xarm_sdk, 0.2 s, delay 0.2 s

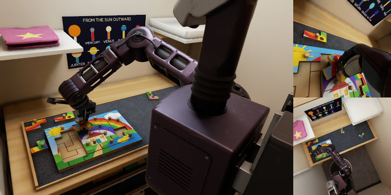R 534 -40 74, -1 0 -100, 60 -80 0, 6, tips 13 29 104, 19 48 105, 5 48 105, -9 35 52, -18 33 47. Base. Camera -74 316 572, 56 -67 -49, -74 -67 7
arm.set_servo_cartesian([534.0, -39.8, 73.8, -179.9, 0.3, 36.9])
arm.set_gripper_position(68)
arm.move_thumb(12.7, 28.7, 104.0)
arm.move_index(19.5, 47.6, 105.2)
arm.move_middle(4.8, 47.9, 104.9)
arm.move_ring(-8.7, 34.6, 51.7)
arm.move_little(-18.4, 33.2, 47.1)
base.move(0.0, 0.0, 0.0)

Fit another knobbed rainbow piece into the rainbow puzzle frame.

arm.set_servo_cartesian([537.7, 31.1, 68.2, -180.1, 0.5, 15.8])
arm.set_gripper_position(0)
arm.move_thumb(12.9, 31.5, 103.4)
arm.move_index(19.1, 45.5, 104.6)
arm.move_middle(4.8, 46.8, 104.4)
arm.move_ring(-8.8, 34.7, 51.5)
arm.move_little(-18.1, 33.2, 47.0)
